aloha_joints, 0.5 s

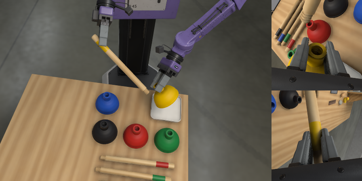R joints 147 63 63 142 39 98 -45, 459 -207 327, 82 -13 -56, 58 14 80, 21. L joints 130 27 44 114 31 22 41, 564 3 178, 61 -54 -58, -77 -23 -60, 31. Torso joints 705. Camera 1111 -182 990, -55 10 -83, 9 99 6
[2.265, 0.473, 0.760, 1.998, 0.542, 0.383, 0.711, 0.33, 2.560, 1.098, 1.106, 2.487, 0.673, 1.717, -0.794, 0.22, 0.705]

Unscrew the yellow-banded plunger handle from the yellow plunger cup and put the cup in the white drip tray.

[2.088, 0.638, 0.878, 2.034, 0.368, 0.482, 0.816, 0.00, 2.417, 1.259, 1.034, 2.482, 0.571, 1.646, -0.455, 0.00, 0.706]
